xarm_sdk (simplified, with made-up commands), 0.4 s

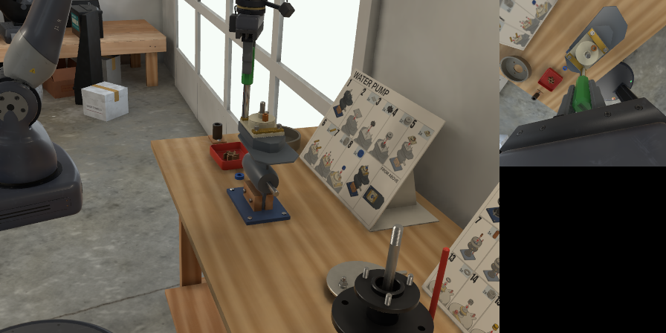R 551 -124 343, -1 0 -100, -63 -78 1, 25. Base. Camera -101 -1210 700, 47 77 -43, 86 -51 4
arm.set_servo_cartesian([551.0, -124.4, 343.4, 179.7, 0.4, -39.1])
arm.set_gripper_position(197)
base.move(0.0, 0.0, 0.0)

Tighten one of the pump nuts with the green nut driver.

arm.set_servo_cartesian([550.3, -125.0, 343.7, 179.4, 0.3, -94.1])
arm.set_gripper_position(0)
base.move(0.1, -0.2, 0.0)
